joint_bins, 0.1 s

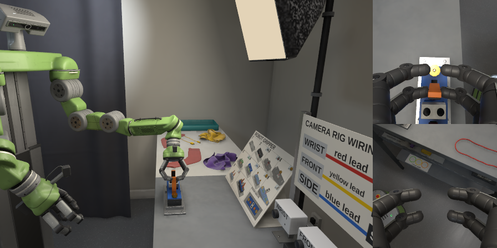R joints 35 -6 93 24 84 -131 64, 544 -347 190, 37 44 -82, 77 -64 0, 34, tips 18 -25 130, 18 25 131, -18 25 131, -18 -25 130. L joints 0 26 54 18 64 -103 54, 688 69 118, 21 -52 -83, -93 -37 0, 12, tips 18 14 131, 18 -14 130, -18 -15 131, -18 15 131. Torso joints 698. Base. Camera 980 -819 604, -26 93 -25, 96 27 2

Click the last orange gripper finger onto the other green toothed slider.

128 128 128 128 128 128 128 70 128 128 128 128 128 128 128 128 128 128 128 128 128 128 128 128 128 128 128 68 128 130 128 128 127 128 128 125 128 128 131 128 128 128 128 128
